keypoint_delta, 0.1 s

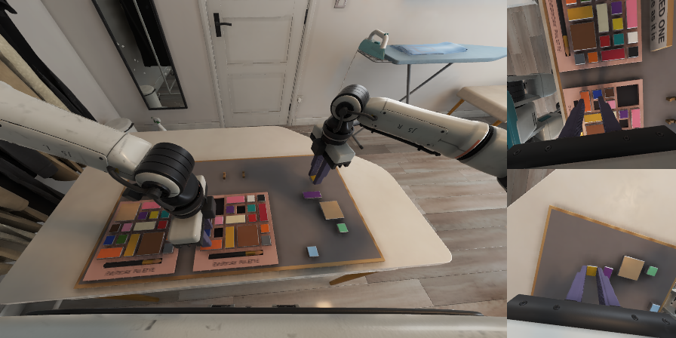R 204 444 341, 0 100 0, 23 0 -97, 24. L -121 441 152, 0 100 0, -10 0 100, 33. Base. Head 0 50. Camera 1304, 0 76 64, 100 0 0

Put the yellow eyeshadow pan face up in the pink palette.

R465494486494501489504500509 L481494538497501504502501495 B500500500
